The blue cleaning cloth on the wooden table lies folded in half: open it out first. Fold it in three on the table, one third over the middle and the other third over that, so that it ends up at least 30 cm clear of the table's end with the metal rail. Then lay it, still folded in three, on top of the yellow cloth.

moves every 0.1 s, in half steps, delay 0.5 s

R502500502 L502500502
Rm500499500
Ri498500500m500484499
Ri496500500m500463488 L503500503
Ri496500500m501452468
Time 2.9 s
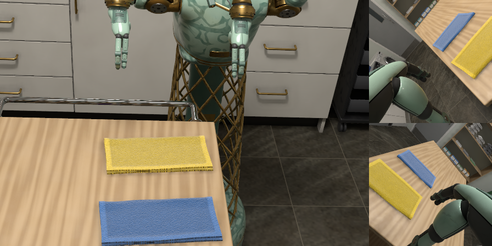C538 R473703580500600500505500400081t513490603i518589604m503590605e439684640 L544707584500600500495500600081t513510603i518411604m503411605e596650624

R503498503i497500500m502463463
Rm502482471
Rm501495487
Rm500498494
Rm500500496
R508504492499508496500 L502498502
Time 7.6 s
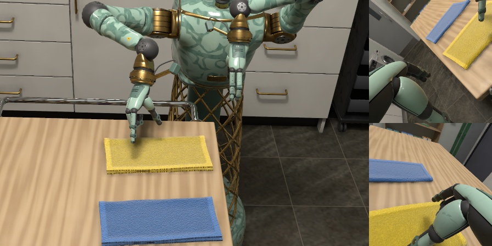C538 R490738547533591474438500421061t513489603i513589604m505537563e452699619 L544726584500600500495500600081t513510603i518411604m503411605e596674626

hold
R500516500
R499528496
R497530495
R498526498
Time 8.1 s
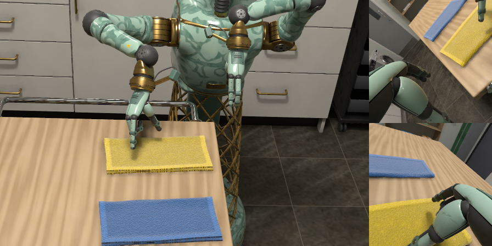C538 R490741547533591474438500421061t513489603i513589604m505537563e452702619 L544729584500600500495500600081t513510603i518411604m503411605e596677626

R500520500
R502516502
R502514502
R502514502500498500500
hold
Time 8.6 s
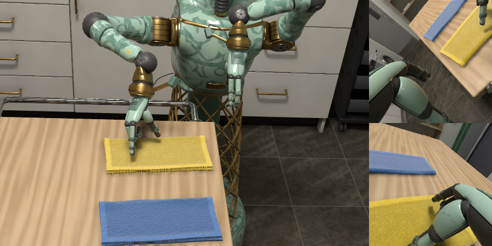C538 R489746545533591474438500421061t513489603i513589604m505537563e452704618 L544729584500600500495500600081t513510603i518411604m503411605e596677626

hold
hold
R502506502
R502510502
Ri499500500
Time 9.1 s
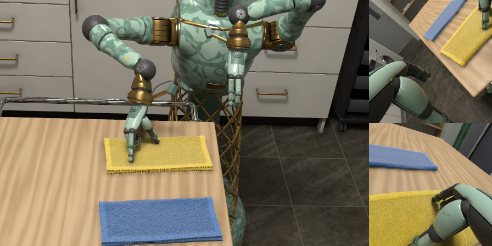C538 R489750545533591474439500421061t513489603i513589604m505537563e452705617 L544729584500600500495500600081t513510603i518411604m503411605e596677626

hold
Rt498500500
R502506500
R500506500
R487504503
R470504504t497501500
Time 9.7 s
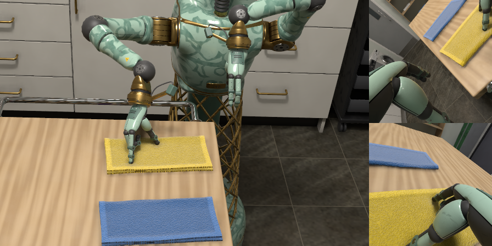C538 R489751545534590474439500421061t514489603i513589604m505537563e452706617 L544729584500600500495500600081t513510603i518411604m503411605e596677626

R448504505
R428504508
R416504510
R412504509t496502501
R412504509i498499500
R412504509t496503501
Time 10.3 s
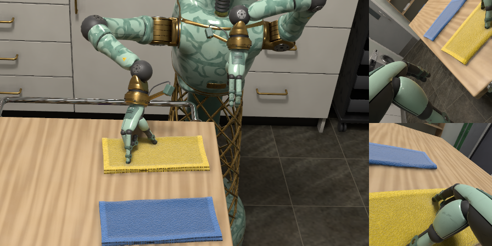C538 R485751545534591474439500420062t514488603i513589604m505537563e449707621 L545729584500600500495500600081t513510603i518411604m503411605e596677626

R412504509t497504501
R410506508
R410506508i499500500
R410504508
R412504507
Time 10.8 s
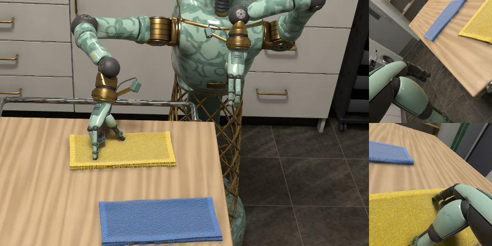C538 R462751547534590474439500421062t513488603i513589604m505537563e441713631 L544729584500600500495500600081t513510603i518411604m503411605e596677626

R416504508
R433504507
R451504507
R472504506
hold
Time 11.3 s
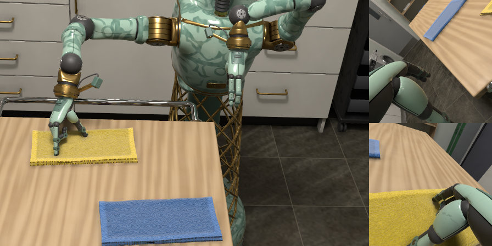C538 R438751549534590474439500420061t513489603i513589604m505537563e439716635 L544729584500600500495500600081t513510603i518411604m503411605e596677626

hold
R500504502
Rt496503500
R502502502
R505482503
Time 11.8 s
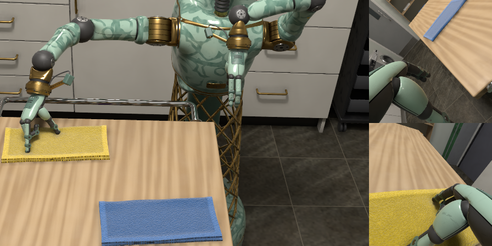C538 R424751550534590474439500421061t513489603i513589604m505537563e440716633 L544729584500600500495500600081t513510603i518411604m503411605e596677626

R514462501500502500500i499500500
R537460490497504495500t500501500
R561468477496504491500t503498500i501500500e508492481
R577480466493506486500
R588492456492508482500 L503500503
R593494453492510480500t501499500
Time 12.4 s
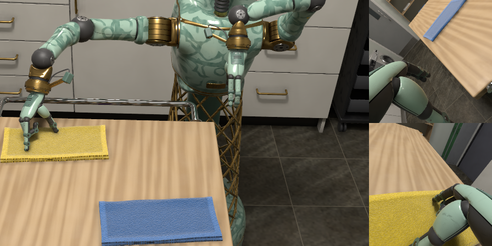C538 R425747550534591474439500421058t510492603i512589604m505537563e440715633 L544729584500600500495500600081t513510603i518411604m503411605e596677626

R593494453492510480500
R593494453492510480500
R591494453492510480500
R592494455492510480500
R592494455492510480500
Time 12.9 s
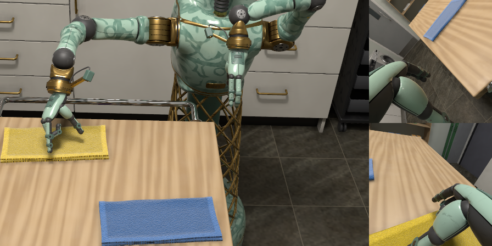C538 R446742539544583466433505426060t513490603i513589604m505537563e443711627 L544729584500600500495500600081t513510603i518411604m503411605e597677626

R591494453490508479500e550500450
R591494453490508479500e555508449
R592496455492510482500
R592498457492510482500
R587504460495506487500
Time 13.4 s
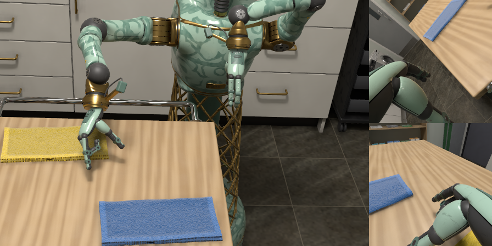C538 R472741524555572456428513432061t513489603i513589604m505537563e454706615 L544729584500600500495500600081t513510603i518411604m503411605e596677626

R579510467497504493500
R567512476
R553512483498500500500
R530508494
R509502504
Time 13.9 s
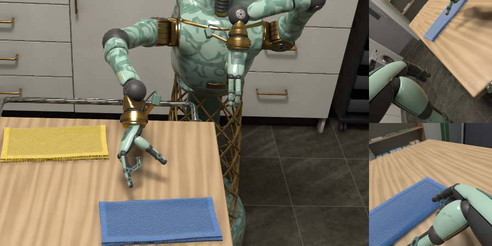C538 R497740510562559447426521436061t513489603i513589604m505537563e471708602 L544729584500600500495500600081t513510603i518411604m503411605e596677626

hold
hold
hold
hold
R502500509
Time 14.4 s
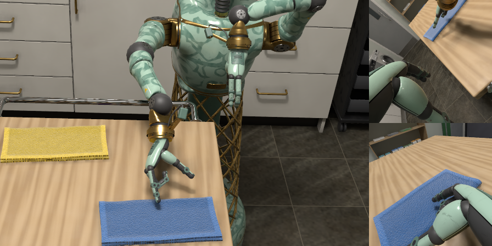C538 R508743504562558447426521436061t513489603i513589604m505537563e483712597 L544729584500600500495500600081t513510603i518411604m503411605e596677626

hold
hold
R500500508
hold
hold
hold
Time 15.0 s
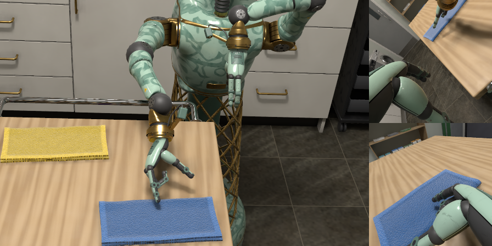C538 R508742505562557446426521436061t513489603i513589604m505537563e483711597 L544729584500600500495500600081t513510603i518411604m503411605e596677626

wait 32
R502512502503498505500
R500524498506496508500
R500524500505498505500
R501520504
R501516506500500500500
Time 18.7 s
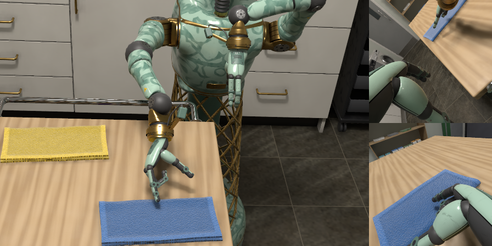C538 R508742505562557447426521436061t513489603i513589604m505537563e483711597 L544729584500600500495500600081t513510603i518411604m503411605e596677626

R500514508
R502508509
R503504513
R506502530505500503500
R508502553509500506500i498500500e455462517
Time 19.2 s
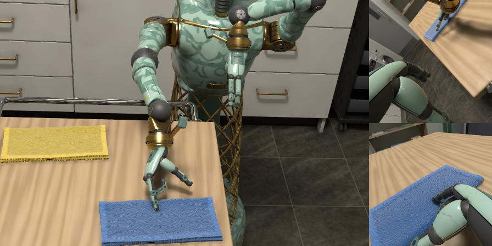C538 R508748503561561450426521436061t513489603i513589604m505537563e486716596 L544729584500600500495500600081t513510603i518411604m503411605e596677626

R509502578511500507500i497499500
R510500592512502509500i496498500
R511500597512502509500
R513502597514500509500i496498500
R513502595514500509500i497498500e478470526
